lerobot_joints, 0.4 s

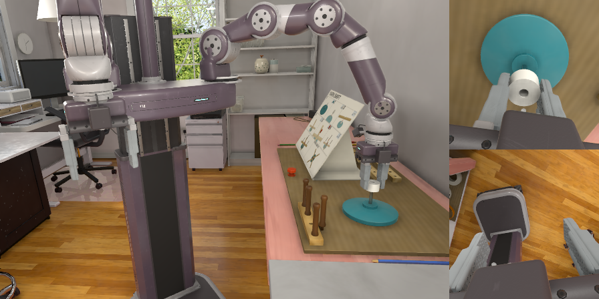R joints 9 16 23 124 0 18 -9, 343 -231 283, 0 0 -100, 0 -100 0, 94. L joints 35 68 10 75 0 27 -64, 443 454 106, 0 0 -100, -50 -87 0, 36. Torso joints 826. Base. Camera 910 -303 472, -82 48 -30, 51 86 -4
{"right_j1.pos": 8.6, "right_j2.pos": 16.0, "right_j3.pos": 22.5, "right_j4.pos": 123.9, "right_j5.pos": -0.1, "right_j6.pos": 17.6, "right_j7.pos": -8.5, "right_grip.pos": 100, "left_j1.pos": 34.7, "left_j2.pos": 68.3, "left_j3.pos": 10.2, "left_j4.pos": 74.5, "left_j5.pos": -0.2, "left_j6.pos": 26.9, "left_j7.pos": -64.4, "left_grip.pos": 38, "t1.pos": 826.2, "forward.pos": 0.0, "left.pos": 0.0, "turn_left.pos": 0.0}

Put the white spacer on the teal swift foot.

{"right_j1.pos": 8.6, "right_j2.pos": 15.9, "right_j3.pos": 22.5, "right_j4.pos": 123.9, "right_j5.pos": -0.1, "right_j6.pos": 17.6, "right_j7.pos": -8.5, "right_grip.pos": 100, "left_j1.pos": 34.7, "left_j2.pos": 74.0, "left_j3.pos": 10.2, "left_j4.pos": 70.0, "left_j5.pos": -0.2, "left_j6.pos": 25.7, "left_j7.pos": -64.4, "left_grip.pos": 32, "t1.pos": 826.2, "forward.pos": -0.1, "left.pos": 0.1, "turn_left.pos": 0.0}
